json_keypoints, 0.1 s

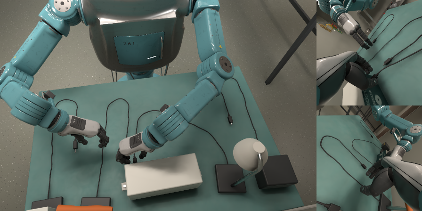R 549 -202 878, 14 -2 -99, 16 99 0, 36, tips 15 21 125, 21 72 126, 4 72 125. L 616 -78 862, 14 -1 -99, 4 100 0, 27, tips 17 -25 124, 20 -68 126, 5 -67 126. Base. Camera 832 -52 1542, -50 10 -86, 17 99 2
{"right": {"points": [532.5, -199.4, 996.4, 544.2, -229.8, 877.5, 553.3, -174.6, 877.5], "thumb": [15.1, 21.2, 124.5], "index": [21.1, 72.0, 125.7], "middle": [4.1, 72.4, 125.4]}, "left": {"points": [599.7, -76.7, 981.3, 617.0, -54.2, 862.3, 615.2, -101.5, 862.5], "thumb": [17.0, -25.1, 124.3], "index": [19.6, -67.7, 125.8], "middle": [4.7, -67.3, 125.7]}, "base": [0.0, 0.0, 0.000]}

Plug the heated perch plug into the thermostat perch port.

{"right": {"points": [532.0, -181.4, 996.3, 543.8, -211.6, 877.5, 552.8, -156.9, 877.4], "thumb": [14.7, 21.4, 124.3], "index": [21.1, 72.3, 125.8], "middle": [4.1, 72.1, 125.5]}, "left": {"points": [585.3, -53.2, 1005.1, 602.9, -26.2, 886.1, 600.5, -82.7, 886.4], "thumb": [16.1, -20.7, 124.2], "index": [20.2, -71.9, 125.8], "middle": [4.7, -71.8, 125.7]}}
